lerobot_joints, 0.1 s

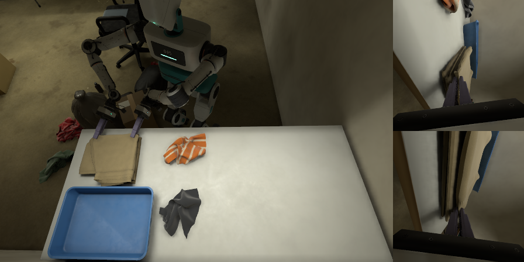R joints 83 48 -116 104 -12 -51 14, 656 -214 870, 94 10 -32, 30 17 94, 6. L joints 90 -7 -125 97 -157 96 47, 552 -29 870, 94 10 -32, 30 17 94, 6. Torso joints 308. Base. Camera 814 584 1869, -40 -27 -88, -48 87 -5
{"right_j1.pos": 83.5, "right_j2.pos": 48.0, "right_j3.pos": -115.9, "right_j4.pos": 104.5, "right_j5.pos": -11.9, "right_j6.pos": -50.9, "right_j7.pos": 13.9, "right_grip.pos": 5, "left_j1.pos": 90.5, "left_j2.pos": -7.1, "left_j3.pos": -124.7, "left_j4.pos": 97.3, "left_j5.pos": -156.8, "left_j6.pos": 96.3, "left_j7.pos": 47.3, "left_grip.pos": 5, "t1.pos": 308.2, "forward.pos": 0.0, "left.pos": 0.0, "turn_left.pos": 0.0}

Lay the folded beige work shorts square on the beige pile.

{"right_j1.pos": 83.4, "right_j2.pos": 48.7, "right_j3.pos": -116.0, "right_j4.pos": 105.3, "right_j5.pos": -12.3, "right_j6.pos": -51.0, "right_j7.pos": 13.8, "right_grip.pos": 4, "left_j1.pos": 90.4, "left_j2.pos": -7.5, "left_j3.pos": -124.4, "left_j4.pos": 97.6, "left_j5.pos": -156.6, "left_j6.pos": 97.0, "left_j7.pos": 47.5, "left_grip.pos": 0, "t1.pos": 308.1, "forward.pos": 0.0, "left.pos": 0.0, "turn_left.pos": 0.0}
